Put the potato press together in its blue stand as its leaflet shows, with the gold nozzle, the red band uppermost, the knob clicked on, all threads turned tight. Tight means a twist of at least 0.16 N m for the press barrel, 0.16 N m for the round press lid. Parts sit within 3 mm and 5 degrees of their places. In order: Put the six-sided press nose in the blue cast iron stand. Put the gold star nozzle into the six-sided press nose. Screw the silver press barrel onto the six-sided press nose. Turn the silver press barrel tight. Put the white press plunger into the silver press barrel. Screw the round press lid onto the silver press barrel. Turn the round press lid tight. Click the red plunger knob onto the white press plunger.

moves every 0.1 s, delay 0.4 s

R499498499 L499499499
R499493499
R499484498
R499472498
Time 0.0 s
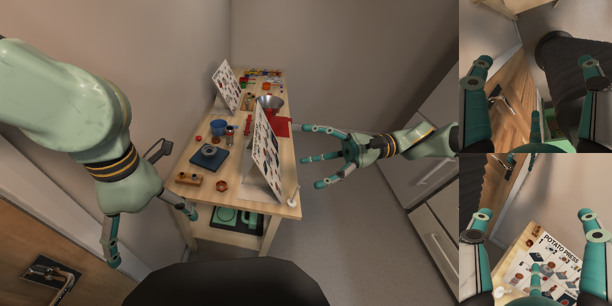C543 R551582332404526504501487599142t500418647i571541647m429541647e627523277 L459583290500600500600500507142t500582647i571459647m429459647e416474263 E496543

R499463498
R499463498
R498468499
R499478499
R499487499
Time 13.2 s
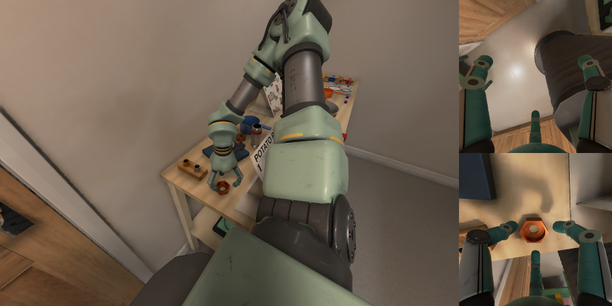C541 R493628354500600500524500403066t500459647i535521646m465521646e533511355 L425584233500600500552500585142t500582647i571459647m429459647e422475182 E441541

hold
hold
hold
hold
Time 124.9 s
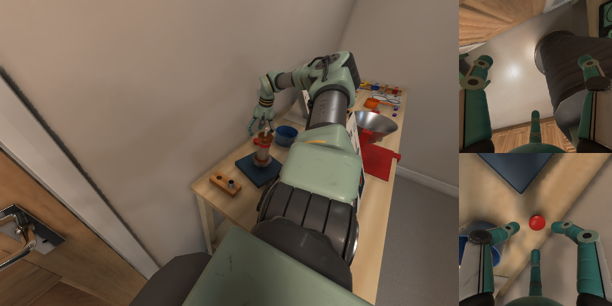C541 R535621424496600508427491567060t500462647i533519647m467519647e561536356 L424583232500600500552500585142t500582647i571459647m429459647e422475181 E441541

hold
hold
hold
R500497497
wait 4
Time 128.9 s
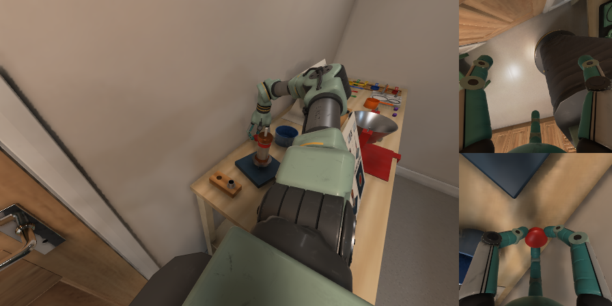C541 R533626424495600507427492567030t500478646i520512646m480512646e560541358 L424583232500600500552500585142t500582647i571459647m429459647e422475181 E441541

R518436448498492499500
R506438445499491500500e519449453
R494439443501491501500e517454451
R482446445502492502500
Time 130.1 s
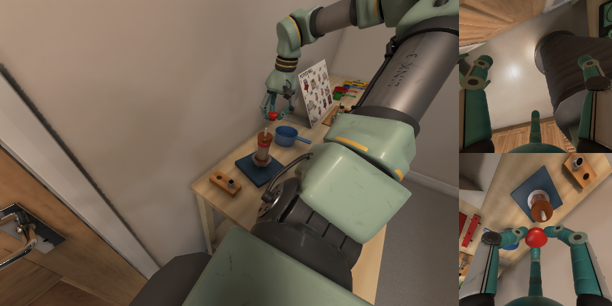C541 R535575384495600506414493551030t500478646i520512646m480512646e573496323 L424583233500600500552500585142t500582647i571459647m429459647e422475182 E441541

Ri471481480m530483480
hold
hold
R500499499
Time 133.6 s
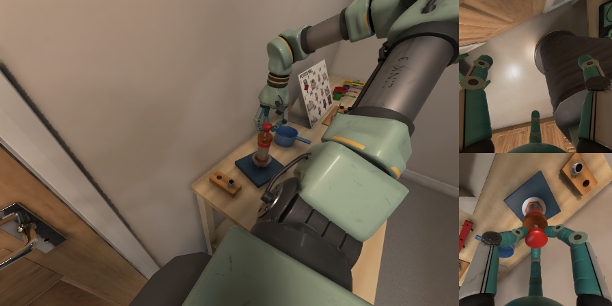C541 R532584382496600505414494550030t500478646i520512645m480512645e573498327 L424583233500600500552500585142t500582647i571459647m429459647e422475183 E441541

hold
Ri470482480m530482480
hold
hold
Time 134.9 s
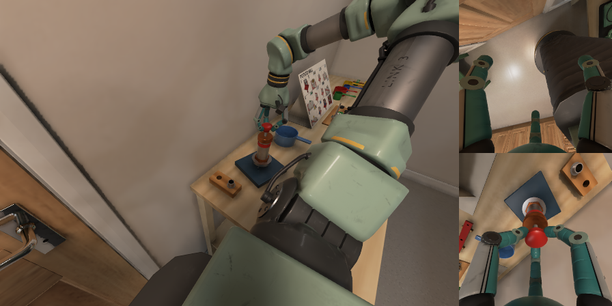C541 R532584381496600504414495550030t500478646i520512645m480512645e573498326 L424583233500600500552500585142t500582647i571459647m429459647e422475182 E441541

R500481499501499500500t500493500i505503500m495503500
R500467496503494499500t500484500i514508500m487507500e501489485
R500457491507487498500t500482501i515508501m485509501e509492480
R499455484511478495500t500487500e520499476
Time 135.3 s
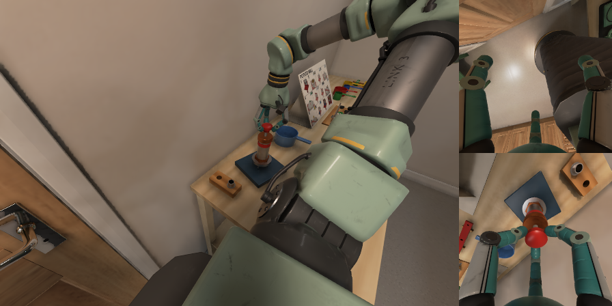C541 R532584381496600505414494550034t500476646i522513646m478513646e573498326 L424583233500600500552500585142t500582647i571459647m429459647e422475182 E441541

R499459479514471493500e528508476
R499466477514470491500t500498500e528512479
R499471477512473491500e524513483
R499476480509481493500e516510488
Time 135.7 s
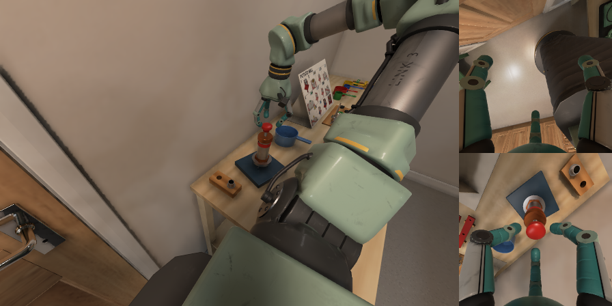C541 R532577380497600507411494545060t500462646i533520646m468519646e573495322 L424583233500600500552500585142t500582647i571459647m429459647e422475182 E441541

R498481484505488495500m499500500e510506492
R499487490e505503496
R500493495501498499500e501501499
hold
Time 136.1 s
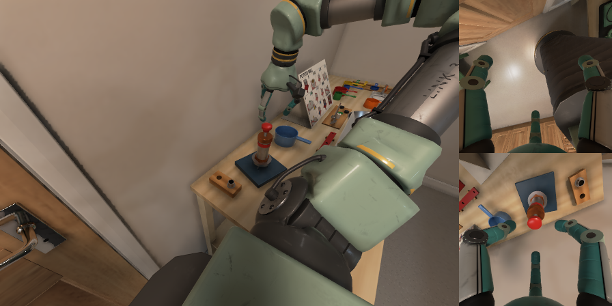C541 R531565375500598522401497515073t500455647i538522647m462523647e582498315 L424583233500600500552500585142t500582647i571459647m429459647e422475182 E441541

hold
hold
hold
hold
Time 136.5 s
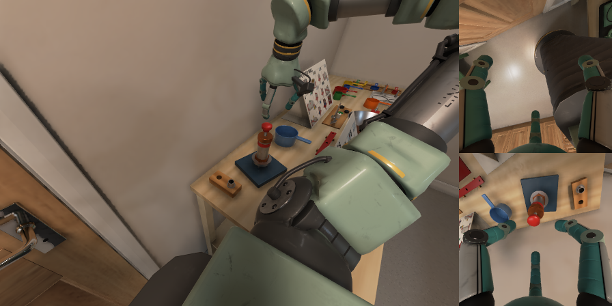C541 R531560371502596526400501504073t500455647i539522647m461522647e585499312 L424583233500600500552500585142t500582647i571459647m429459647e422475182 E441541

hold
hold
hold
hold
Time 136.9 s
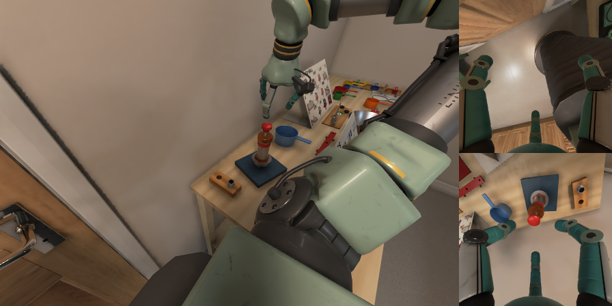C541 R531560371502596527400501504073t500455647i539522647m461522647e585499312 L424583233500600500552500585142t500582647i571459647m429459647e422475182 E441541

hold
hold
hold
hold
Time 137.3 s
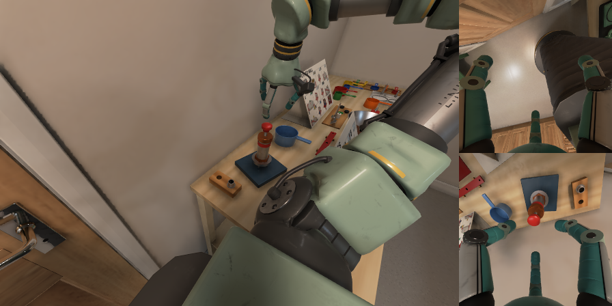C541 R531560371502596527400501504073t500455647i539522647m461522647e585499312 L424583233500600500552500585142t500582647i571459647m429459647e422475182 E441541

done
